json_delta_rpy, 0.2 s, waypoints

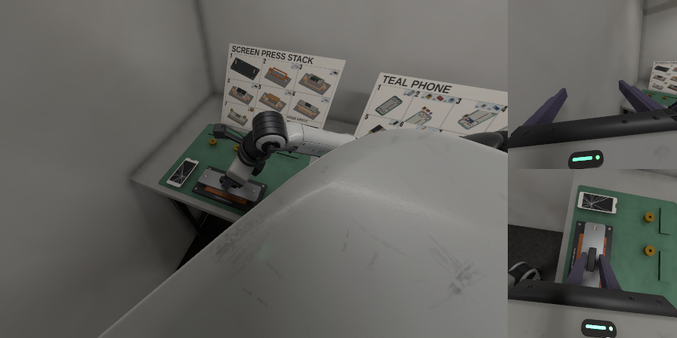R 404 -201 50, 41 18 -89, 43 -90 1, 30. L 361 385 427, 91 -41 -11, -41 -91 0, 128. Base. Head -42 52. Camera 125 -50 506, 45 -41 -79, -68 -74 0

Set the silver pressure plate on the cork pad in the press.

{"right": {"position": {"x": -0.3, "y": 0.3, "z": 0.0}, "grip": 0.00}, "base": {"forward": 0.2, "left": -0.2, "turn_left": 0.0}, "head": {"pan": 0.1, "tilt": 0.0}}
